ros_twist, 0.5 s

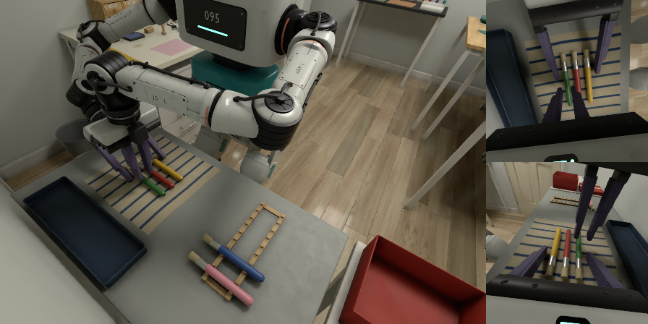R 429 -15 19, 1 84 -54, 100 -1 0, 100. L 462 28 57, 0 -1 -100, -100 2 0, 22. Base. Camera 671 448 523, -60 -37 -71, -57 82 6

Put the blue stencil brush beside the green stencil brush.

right_twist: {linear: {x: 0.000, y: 0.000, z: 0.000}, angular: {x: 0.00, y: 0.00, z: 0.00}}
right_gripper: {position: 0.065}
left_twist: {linear: {x: 0.020, y: 0.225, z: 0.017}, angular: {x: 0.00, y: 0.00, z: 0.02}}
left_gripper: {position: 0.040}
cmd_vel: {linear: {x: 0.000, y: 0.000}, angular: {z: 0.000}}
